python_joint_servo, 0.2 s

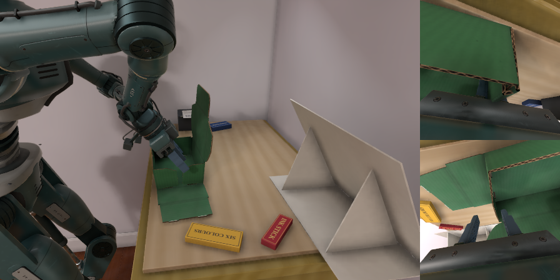R joints 101 19 -132 123 -139 68 -56, 425 -89 884, 56 -2 -83, 4 100 0, 49. L joints 41 41 -75 115 17 -76 73, 448 138 818, 56 -2 -83, 3 100 0, 9. Torso joints 422. Base. Camera 321 -760 1237, 24 89 -39, 96 -27 0
right.servo_j([1.767, 0.338, -2.300, 2.143, -2.418, 1.179, -0.972])
right.gripper.move(0.049)
left.servo_j([0.719, 0.717, -1.314, 2.014, 0.302, -1.332, 1.275])
left.gripper.move(0.009)
torso.move(0.422)
base.move(0.000, 0.000, 0.000)

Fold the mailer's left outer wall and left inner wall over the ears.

right.servo_j([1.773, 0.425, -2.228, 2.131, -2.240, 1.117, -1.175])
right.gripper.move(0.062)
left.servo_j([0.757, 0.751, -1.315, 1.950, 0.358, -1.199, 1.167])
left.gripper.move(0.008)
